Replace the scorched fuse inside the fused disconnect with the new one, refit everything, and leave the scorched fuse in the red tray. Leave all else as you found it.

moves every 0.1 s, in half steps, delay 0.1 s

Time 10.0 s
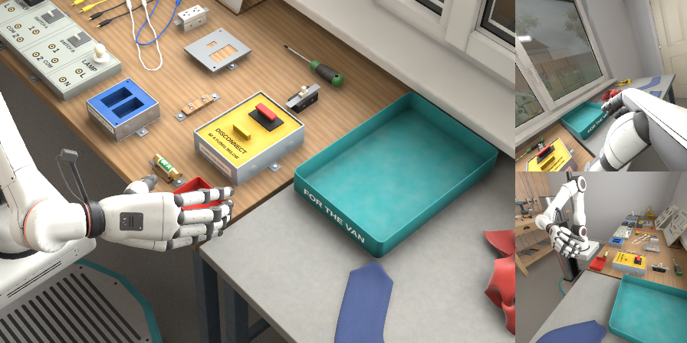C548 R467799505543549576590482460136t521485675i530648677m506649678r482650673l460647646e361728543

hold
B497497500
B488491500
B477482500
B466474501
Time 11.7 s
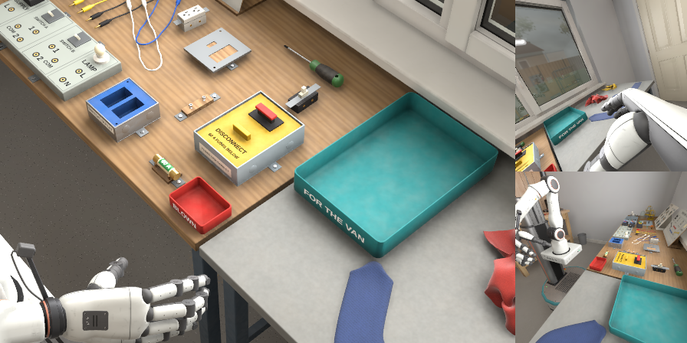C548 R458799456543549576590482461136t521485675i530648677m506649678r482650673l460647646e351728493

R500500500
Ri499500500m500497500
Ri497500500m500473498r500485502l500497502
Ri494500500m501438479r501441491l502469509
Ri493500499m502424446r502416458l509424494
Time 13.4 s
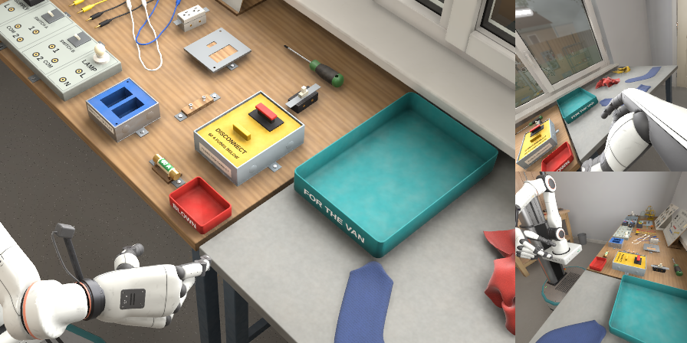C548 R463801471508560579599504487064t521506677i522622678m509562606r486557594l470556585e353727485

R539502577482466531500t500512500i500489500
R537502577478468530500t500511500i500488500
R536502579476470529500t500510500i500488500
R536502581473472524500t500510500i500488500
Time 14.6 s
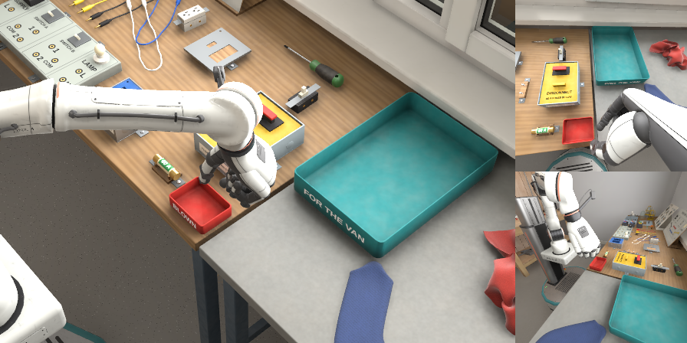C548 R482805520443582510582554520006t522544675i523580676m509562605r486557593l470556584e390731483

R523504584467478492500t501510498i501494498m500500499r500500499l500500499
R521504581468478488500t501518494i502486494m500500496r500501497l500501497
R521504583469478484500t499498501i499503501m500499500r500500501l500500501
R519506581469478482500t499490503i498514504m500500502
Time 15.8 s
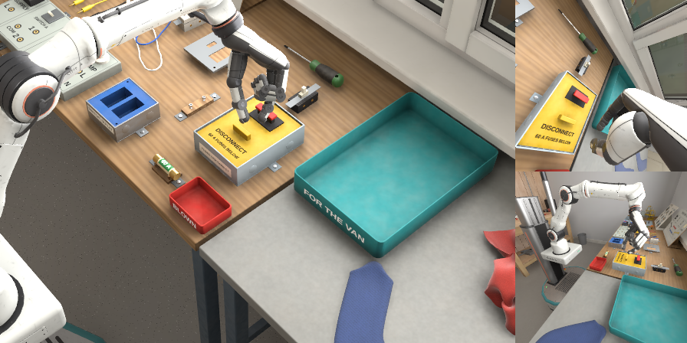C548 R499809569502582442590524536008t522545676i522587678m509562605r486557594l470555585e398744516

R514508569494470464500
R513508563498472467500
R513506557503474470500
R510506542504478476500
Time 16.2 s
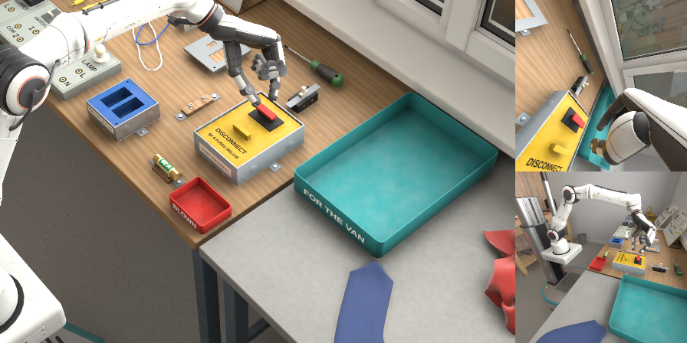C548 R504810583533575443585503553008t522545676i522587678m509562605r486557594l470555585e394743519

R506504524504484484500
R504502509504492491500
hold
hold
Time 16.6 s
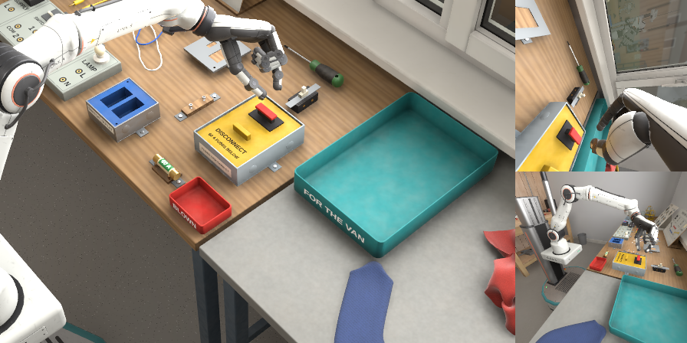C548 R506811588543573447580496559008t522545676i522587678m509562605r486557594l470555585e392742518

hold
hold
hold
R499498496
hold
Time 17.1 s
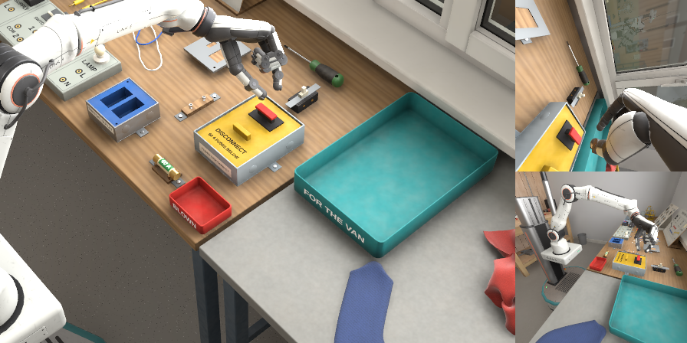C548 R506811587543573447580495559008t522545676i522587678m509562605r486557594l470555585e392742518

R499498496
hold
hold
R498518493
R496538491500498500500
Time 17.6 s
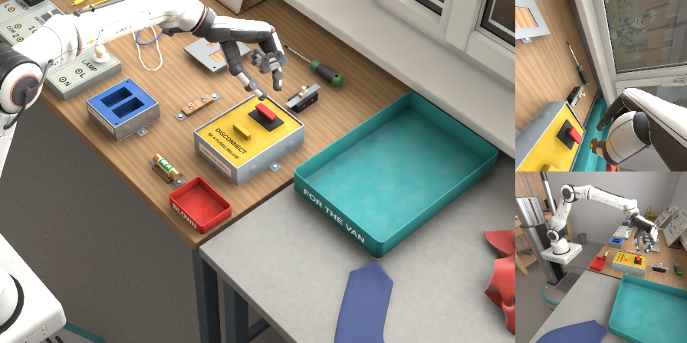C548 R505812587543574447580495559008t522545676i522587678m509562605r486557594l470555585e392742518

R497550489
R495550488
R496542491
R499532496
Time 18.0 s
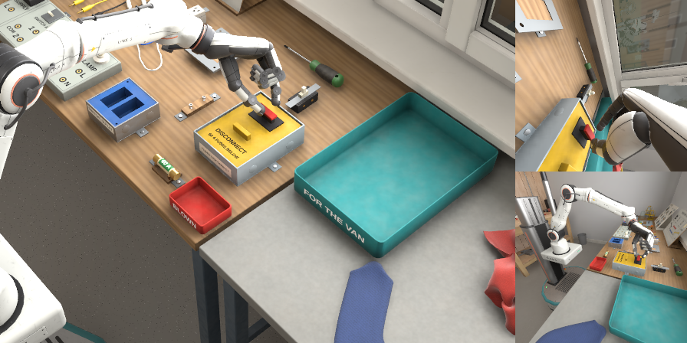C548 R505822585543573448580496560008t522545676i522587678m509562605r486557594l470555585e392742518

R500522498
R499518498
R499510498
hold
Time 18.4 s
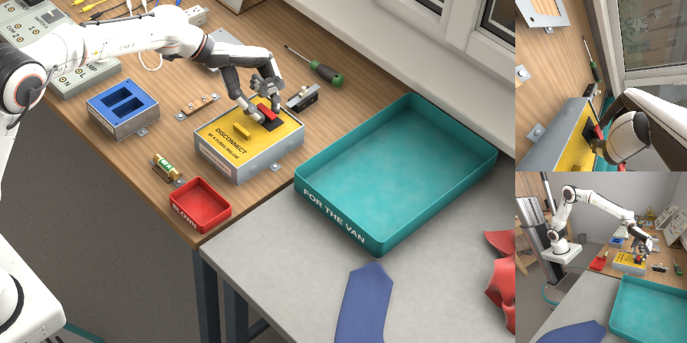C548 R505827585543573448580496560008t522545676i522587678m509562605r486557594l470555585e393743519

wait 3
R500498500
hold
R498498500
hold
hold
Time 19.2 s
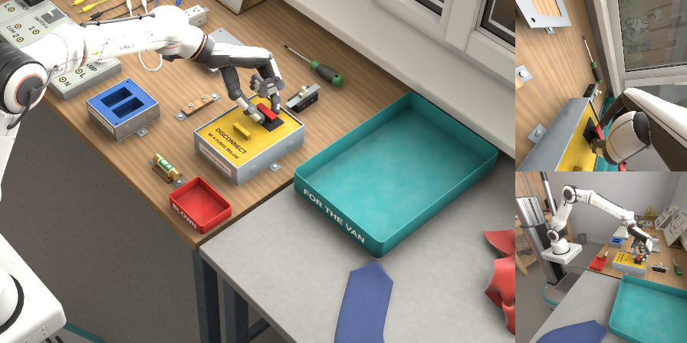C548 R505827585543573448580496560008t522545676i522587678m509562605r486557594l470555585e393743519

hold
Rt500504501i500497501
hold
Rt499505500i500495500
Rt500500499i501493500
hold
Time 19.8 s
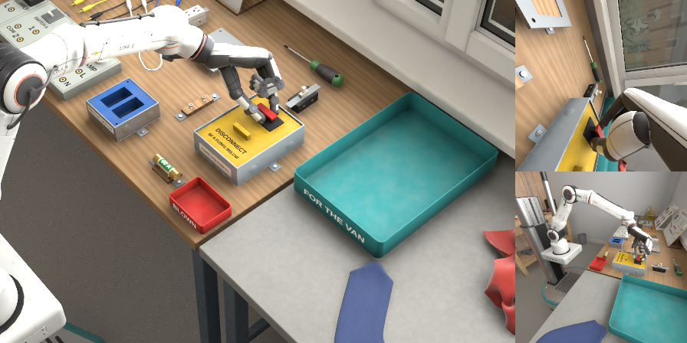C548 R505827585543573448580496560004t522547677i522583678m509562605r486557594l470555585e393743519

Rt500510497i501492497
Rt502528491i504477490m500500496r500501496l500501497
Rt503532489i505474488r500500496l501500496
Rt503533488i505473488m500500495r500500496l501501496
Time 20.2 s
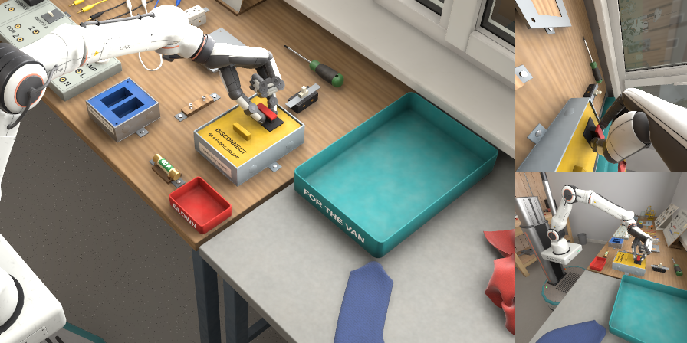C548 R505827585543573448580496560002t522548677i523580678m509562603r486557592l470556583e393743519

R500498500t502527491i503478491m500500495r500500496l501501496
Rt500532488i502473488r500500496
Rt501537485i503469485m500500496r500501496l500501497
Rt503541482i505465482m500500496r500501496l500501497
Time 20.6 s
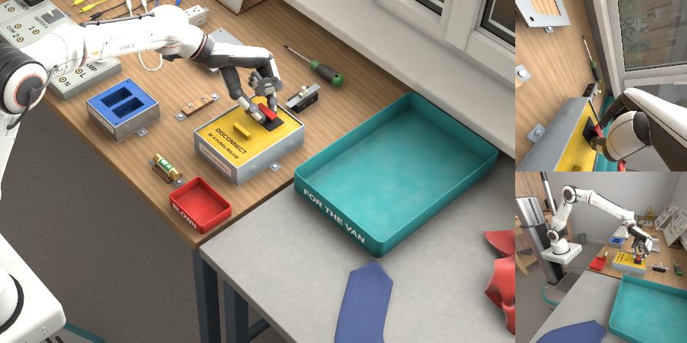C548 R505827585543573447580495559002t524548677i526580678m509562597r486557587l470557578e393743519

R498494501t503548478i505459478m500500496r500501496l500501497
R500476498500498500500t506550476i508458476m500500496r500501496l500501497
R500456498t507549476m500500496r499501497l500501497
R498440500i508458477m500501496r499501497
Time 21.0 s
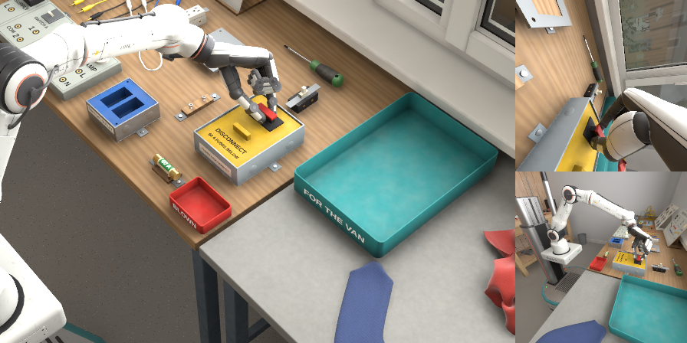C548 R505827585543573447580497560001t522549677i524579678m509562593r486558583l470558575e393743519

R508452502t507550476i508460478r499502498l500501498
R526460502t506544480i507466483m500502497r500502498
R552476505t505541482i506468485r500502499
R582490510t506546479i507464482m500500499
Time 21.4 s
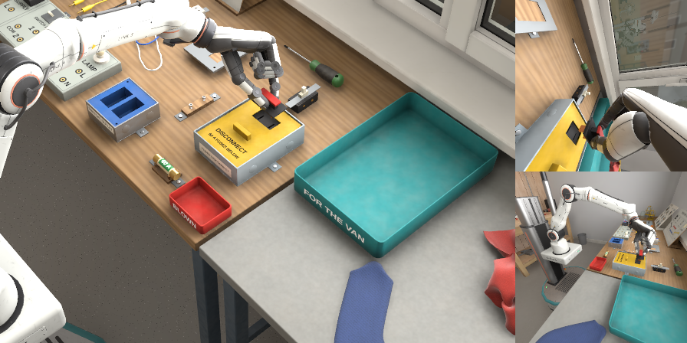C548 R509815586543573448580496560001t521549677i523578677m509564589r486560579l469560572e395744519

R601502515t507550475i508460478
R608508514m500499501
R598522512
R580548509501500496500
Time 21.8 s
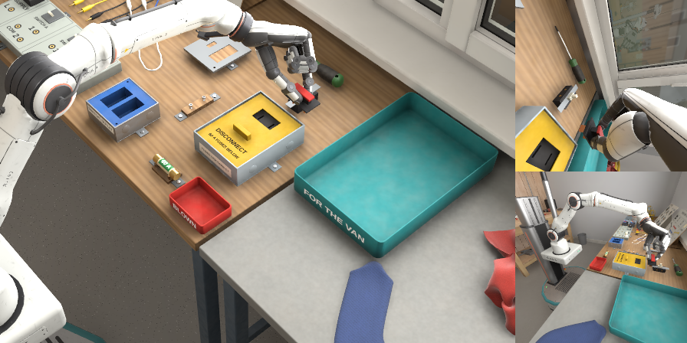C548 R530816589542574447580497560001t522549677i524578677m509564589r486561579l469560572e409758527

R556560506
R528554505
R508532500
R498514500
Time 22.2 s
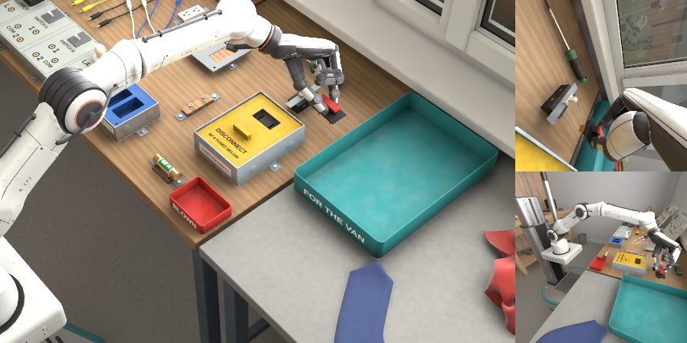C548 R540828591542573447581497559001t522549677i524578677m509564589r486561579l469560572e415767530

hold
hold
hold
R498506500497500497500
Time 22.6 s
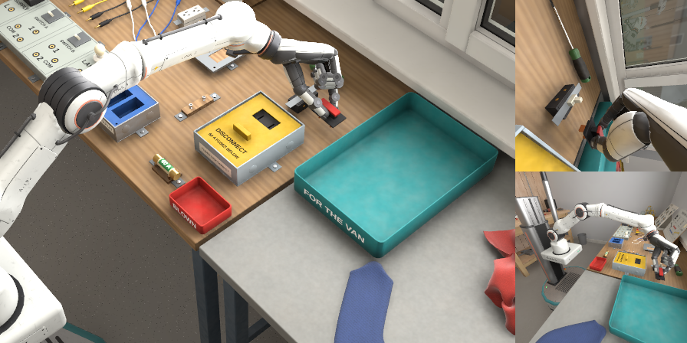C548 R540829591543573447580496560001t522549677i524578677m509564589r486561579l469560572e415767530

R498514501492500492500
R495522503490500491500
R493520502490500491500
R496518501
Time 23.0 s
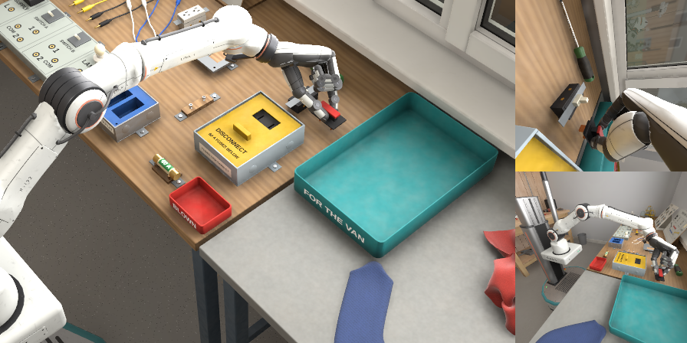C548 R540832591546569444580495560001t522549677i524578677m509564589r486561579l469560572e414768532

R498514500
R500508498498500500500
R499502498
hold
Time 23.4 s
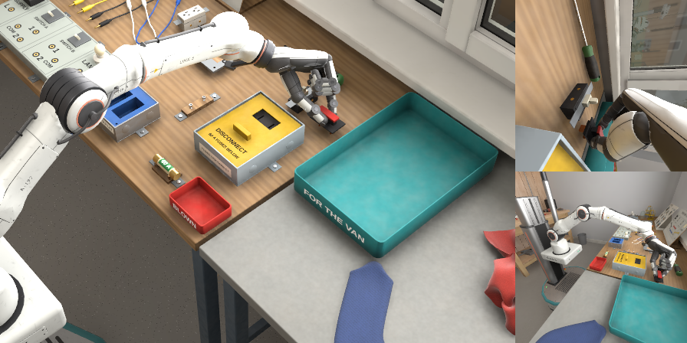C548 R540835591548565441580495560001t522549677i524578677m509564589r486561579l469560572e414770533

hold
R499498498t505538484i505469485
R499496498t502514496i502489496
R499494498t500499500i499500500
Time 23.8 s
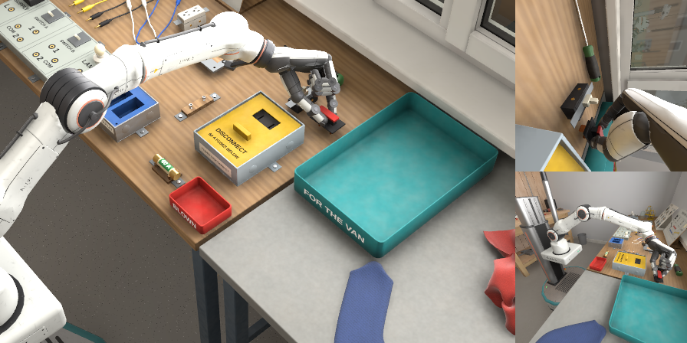C548 R540835591548565441580495560001t522549677i525578677m509564589r486561579l469560572e414770533

Rt500499500i499502500
R500494498t500498500i499502500
R500494498t500498500i499503500
R500492498t500494499i499507500m500499502r500499502l500499502
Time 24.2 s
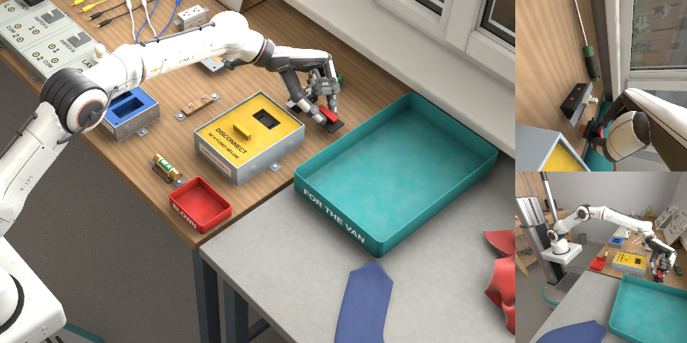C548 R540834591548565441580496560004t522546677i523580677m509564589r486561579l469560572e414770533

R498492500t500490499i498515500m500500503
R498490500t500488499i498521500m500498510r500497509l501497507
R499490498t500493500i499512501m500499506r500498506l501498504
R500486498i500504501m500499510l501498508
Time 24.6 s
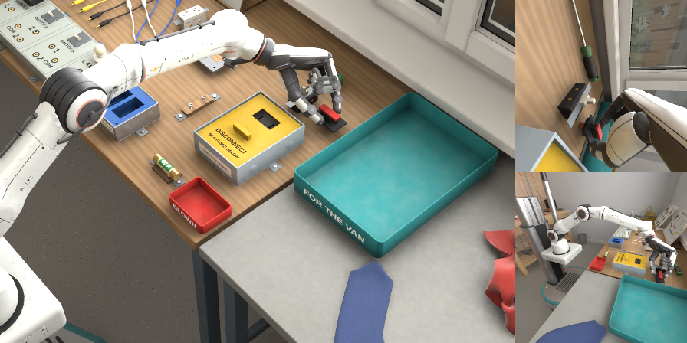C548 R540833591548565441580496560024t521535676i521598677m509562596r486558585l469557577e414769533

R499480498m500500507r500500503
R499472498m499500507l501499506
R499470498t500501500r500500503
R499480498r500500503
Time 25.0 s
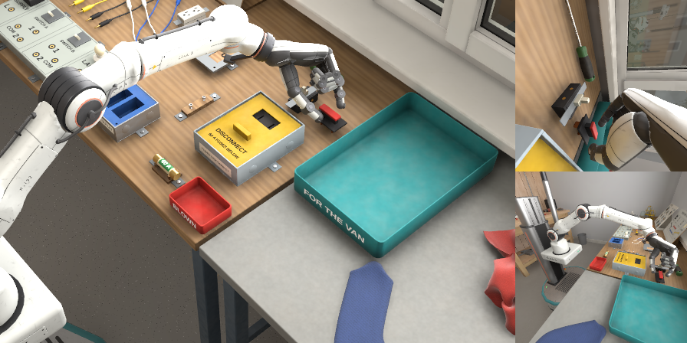C548 R540828591548565441580495560025t521534676i522599678m509561604r486558590l469555584e413768532

R499492498r500500503
Rr500500503
hold
R499496498t500501500i500497500
R491480496t500507500i500492500
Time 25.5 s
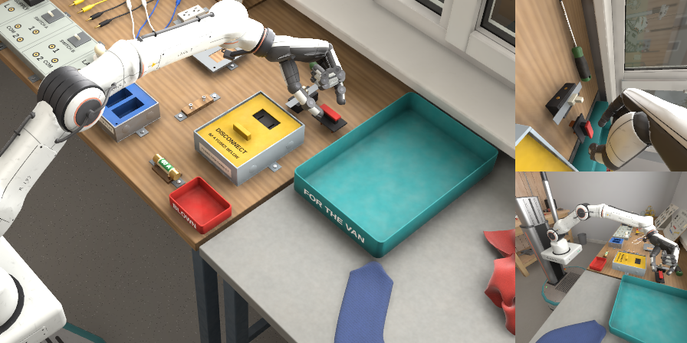C548 R540827591548565441580496560024t521535676i522599678m508561605r486558594l470555585e413768532

R480462491502498500500t500502500i500497499
R453462482t501517496i502483495m500500498r500500498l500501498
R427476472504496501500t500501500i500496500m500500501r500499500l501500500
R410490466504496501500t500501501i499500501m500500501
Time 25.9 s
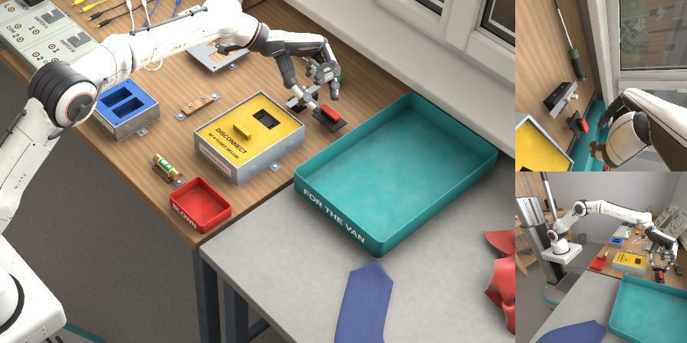C548 R535821589548566442579495561014t522541676i523591677m508562605r486558593l470555584e409760529

R404494462504496501500t499496502i498504502r500500501l500500501
R402500464501496502500t499502501i499499501
R400500461501496502500t501511497i501488497m500500499r500500499l500500499
R402498462503498503500t500501500i500499500m500501500r499500500l501500500
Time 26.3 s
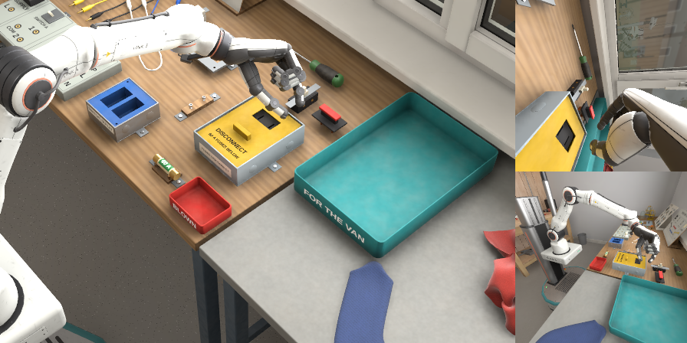C548 R515820582552567447576493564012t521543677i522590678m509561605r486557594l470556585e395743518

R404498462503498503500t500499500i500501500
R419500470501498504500m499500501r500500501
R442500478501500504500t500499501
R466500486
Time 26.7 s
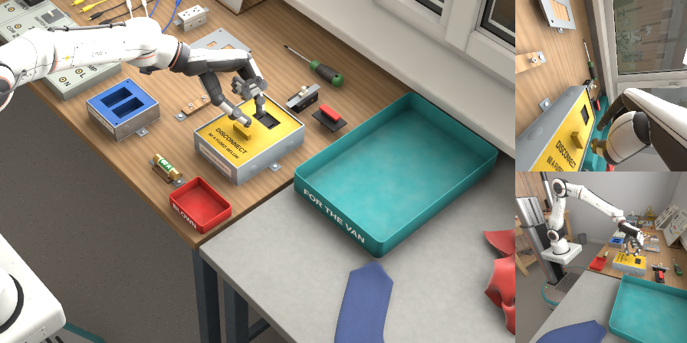C548 R494820575553569451574491567008t521545676i522587678m508562606r486557594l470556585e381733505

hold
hold
R500500498i500501501
hold
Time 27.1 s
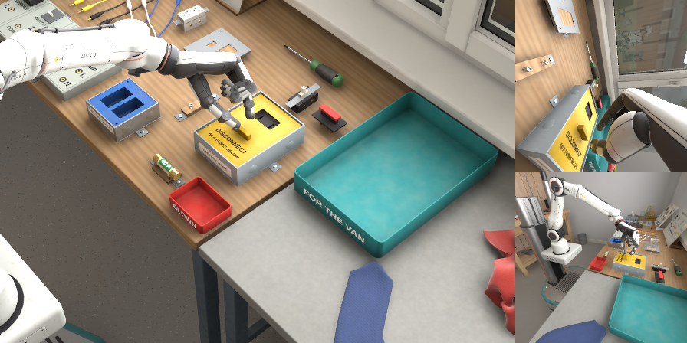C548 R491820574552569450574492567008t521545677i523587678m508562606r486557594l470556585e380732504

R499498498500500500500i501501500
R499502498
R496516499
R496528499
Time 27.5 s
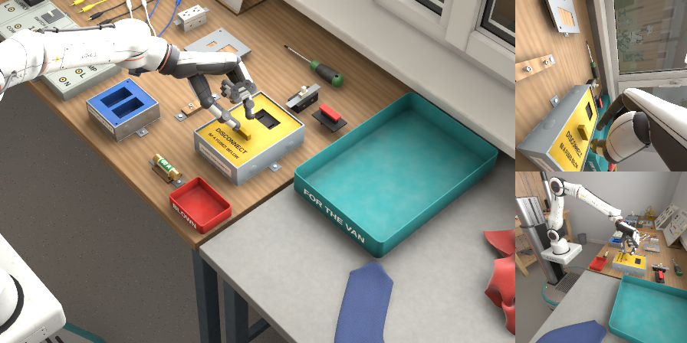C548 R491821574552569450574492566008t521545677i524587678m508562606r486557594l470556585e380732504

R496530499
R498524500
R499518498
R499514498
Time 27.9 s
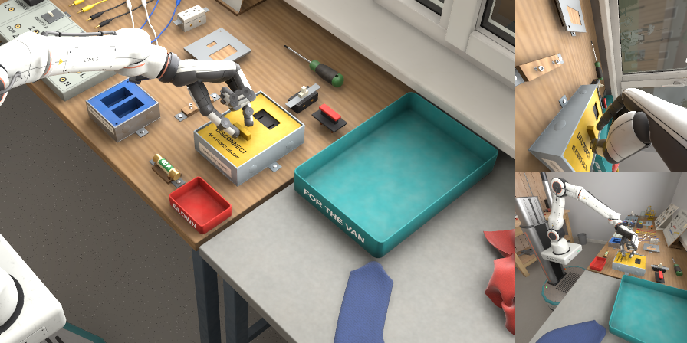C548 R490827574552569450574492566008t521545677i524587678m508562606r486557594l470556585e382733507

hold
R499502498
hold
R500500498
Rt502505500i500498500
Ri500497500
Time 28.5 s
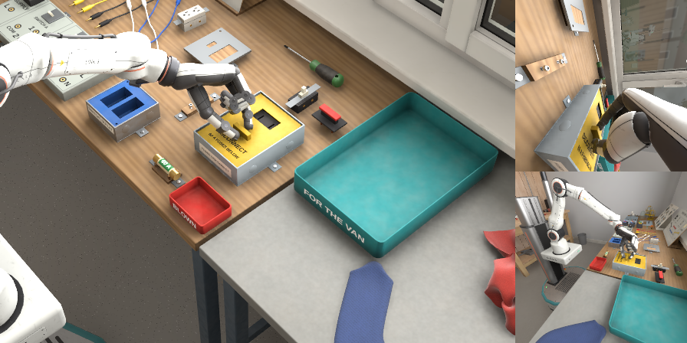C548 R490829574552569450574492566008t520545677i524587678m508562606r486557594l470556585e382734507

Rt502506500
Rt501506500i500496500
Rt501506500
Rt501503499i500496500
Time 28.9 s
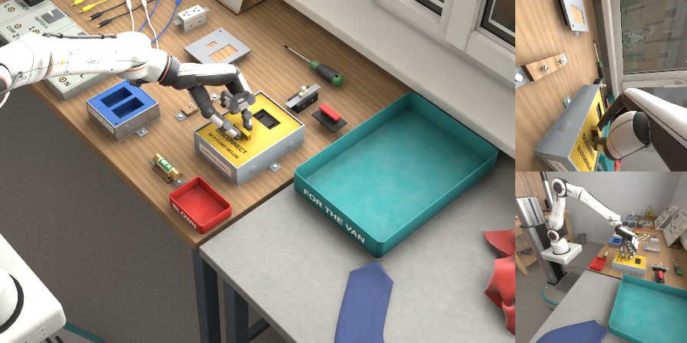C548 R490829574552569450574492566000t520551677i524583678m508562606r486557594l470556585e382734507

Rt502500499i500496500
Rt502506498i500497499m500500499r500500499l500500499
Rt502513497i500492497m501500496r500500496l500500497
Rt503516496i501490496m501499495l501500496
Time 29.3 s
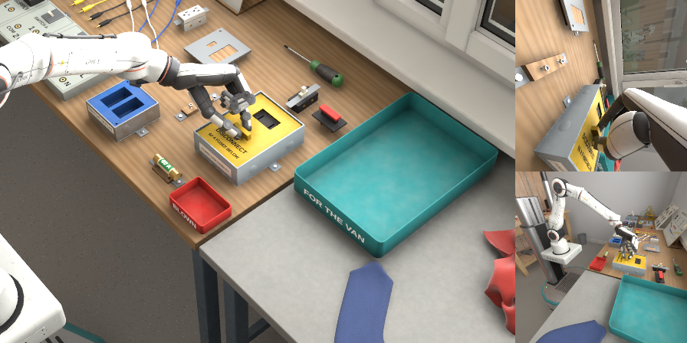C548 R490829574552569450574492566000t520551677i524581678m508562606r486557594l470556585e382734507

R499494498t502513497i500491497m501500495r500500496l501501496
R500478498t502514496i501490496m500500495r500500496l501501496
R501462494t502510497i501492497m500500495r500500496
R504452483m500500496r500501496l500501497
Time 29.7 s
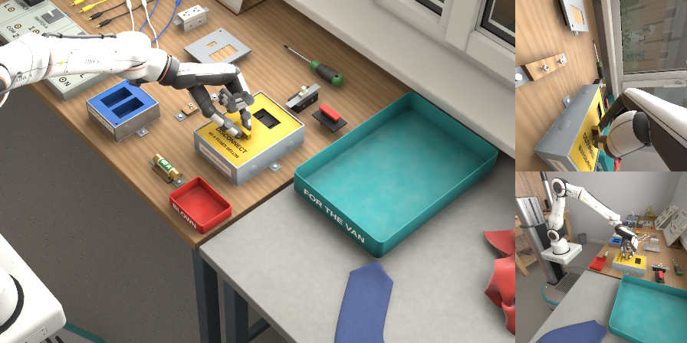C548 R490827574552569450574492567000t519554677i523582678m509562600r486557588l470556580e381733507

R507456463m500500496r500501496l500501497
R510472433t502507498i501494498m500500496r500501496l500501497
R515488407t502508498i501492498m500500496r499501496l500501497
R519496398t502510497i501490497m500500496l500501497
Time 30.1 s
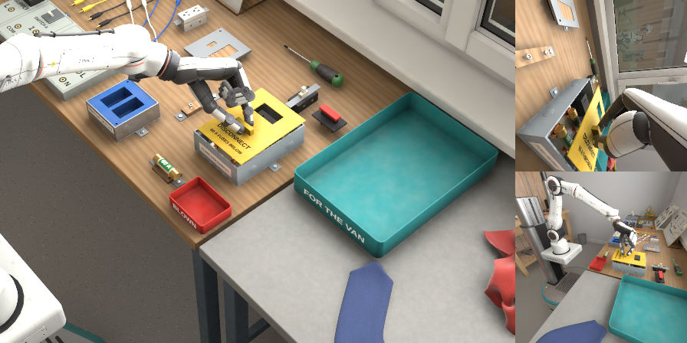C548 R492819563552569450574492567000t520554677i523582678m509562594r486558583l470558575e376729496

R519498398t502511496i501489496m500501497r499502498l500501498
R517498397t502513496i502487496m500501497
R515498397t502515495i502486495m500501498r500502499
R517498397r500502499
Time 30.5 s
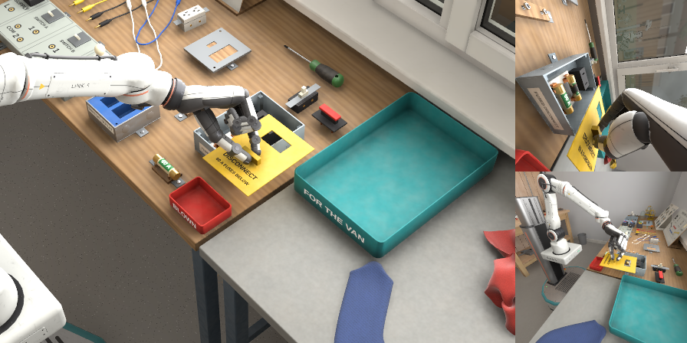C548 R496819544552569451574492567000t520554676i523581678m509563590r486559580l469559573e372727488

R517498397
R517500397
R516506401
R516526409
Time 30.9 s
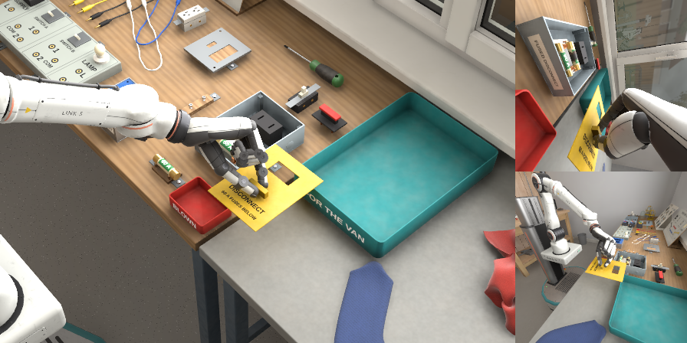C548 R499819522552570451574492567000t519554676i523581678m509564589r486561580l469559573e365726481

R512550425
R507574456
R502578484
R500564498
